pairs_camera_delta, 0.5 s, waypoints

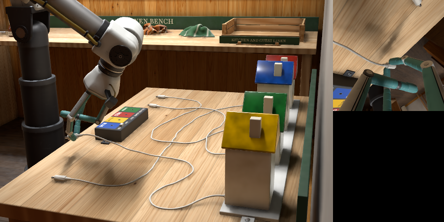R -225 61 1118, -46 76 45, -88 -47 -9, 37, tips 0 53 154, 10 1 197, -10 2 197. Base. Camera 446, -3 -95 -30

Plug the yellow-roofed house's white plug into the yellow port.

position x=+31 y=-47 z=+11 rotation rx=+17.5 ry=+5.1 rz=-29.3 grip=-4 thumb thumb_x=+0 thumb_y=+0 thumb_z=+0 index index_x=-18 index_y=-3 index_z=-7 middle middle_x=+18 middle_y=-3 middle_z=-7 | base forward=+0 left=+0 turn_left=+0.0
